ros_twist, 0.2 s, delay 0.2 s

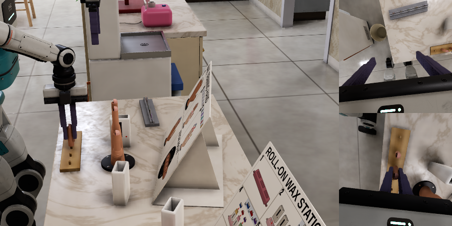R 360 -367 63, 0 0 -100, 100 5 0, 16. L 441 -4 276, 0 0 -100, 0 -100 0, 128. Base. Camera 559 -1841 802, 7 91 -42, 100 -8 -1

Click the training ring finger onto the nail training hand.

right_twist: {linear: {x: 0.078, y: -0.041, z: 0.207}, angular: {x: 0.00, y: 0.00, z: 0.00}}
right_gripper: {position: 0.000}
left_twist: {linear: {x: 0.000, y: 0.000, z: 0.000}, angular: {x: 0.00, y: 0.00, z: 0.00}}
left_gripper: {position: 0.128}
cmd_vel: {linear: {x: 0.000, y: 0.000}, angular: {z: 0.00}}
